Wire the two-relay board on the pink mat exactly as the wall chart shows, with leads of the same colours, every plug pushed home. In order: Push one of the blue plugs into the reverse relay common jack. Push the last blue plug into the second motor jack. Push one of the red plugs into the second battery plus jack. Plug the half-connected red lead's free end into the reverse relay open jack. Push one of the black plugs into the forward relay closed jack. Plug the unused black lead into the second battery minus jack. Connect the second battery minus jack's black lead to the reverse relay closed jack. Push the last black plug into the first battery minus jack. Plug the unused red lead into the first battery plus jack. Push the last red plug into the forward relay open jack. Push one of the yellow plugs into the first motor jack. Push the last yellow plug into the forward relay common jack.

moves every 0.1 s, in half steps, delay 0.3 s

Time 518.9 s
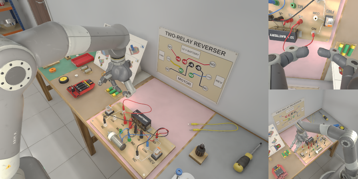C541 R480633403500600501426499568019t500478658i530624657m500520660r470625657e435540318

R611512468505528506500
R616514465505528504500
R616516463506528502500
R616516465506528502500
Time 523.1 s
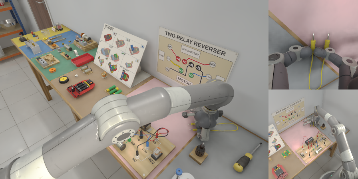C541 R570673375500599514501486599002t500485658i530624657m500511661r470625657e484584320

R500494500i500492506r500492506
R500482500t500504498i500493505m500494497r500492506
R500468500i500492506m500493496r500492506
R496452501500498500500t500505498i500492505m500492496r500492505
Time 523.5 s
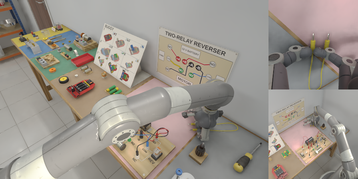C541 R569673375500599514501486599002t500485658i530616664m500510660r470616664e484583320

R488436505501496498500i500492505r500492505
R473434512499492496500i500492505r500492505
R449444522497482491500i500492505r500492505
R427464532496472486500i500492504r500492504
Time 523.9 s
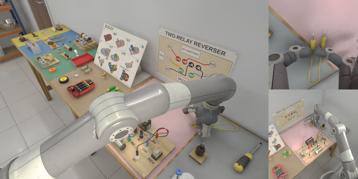C541 R568661376501599514498486599001t500486658i530607670m500511660r470606670e482579320

R408480538495466484500
R401494540496460480500i500496502
R396498543498458479500i500496501r500497501
R394498542500456479500
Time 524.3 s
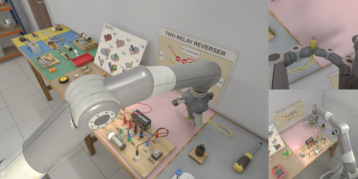C541 R554655382508599512479490597001t500486658i530598675m500511660r470598675e469563319

R394500542500456479500
R402504538502460480500
R416510528505466485500
R437518514503476490500
